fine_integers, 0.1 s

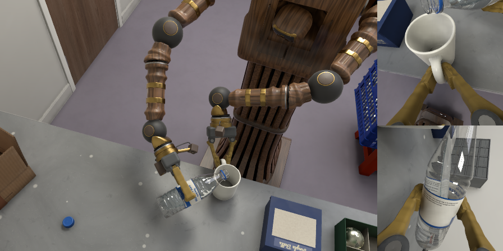R 688 -119 104, 56 77 -31, 33 13 93, 56. L 526 -67 59, 65 35 -67, 48 -88 0, 6. Camera 1031 -15 888, -58 -20 -79, -39 92 5
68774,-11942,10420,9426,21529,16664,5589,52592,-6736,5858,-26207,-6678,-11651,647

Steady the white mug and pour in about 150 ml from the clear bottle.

68989,-11782,10995,8682,21608,16408,5410,52590,-6732,5826,-26212,-6684,-11647,461
